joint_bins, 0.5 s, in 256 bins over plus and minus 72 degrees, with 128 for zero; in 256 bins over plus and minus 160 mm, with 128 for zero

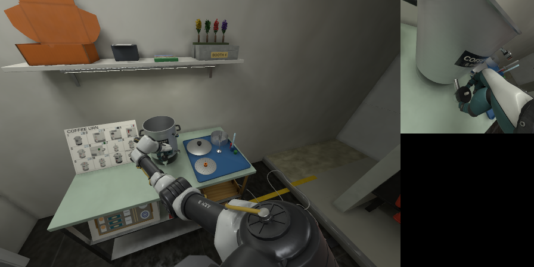R joints 49 1 44 -35 -80 75, 630 -345 139, 2 0 -100, 29 -96 1, 22, tips 15 21 125, 16 72 125, 6 45 69, -10 41 63, -22 40 57. Torso joints 388. Base. Head -46 35. Camera 62 -67 747, 56 -59 -58, -72 -69 1

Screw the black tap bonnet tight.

128 128 128 128 128 128 75 118 116 130 134 140 130 128 128 128 128 128 128 128 128 128 128 128 128 128 128 128
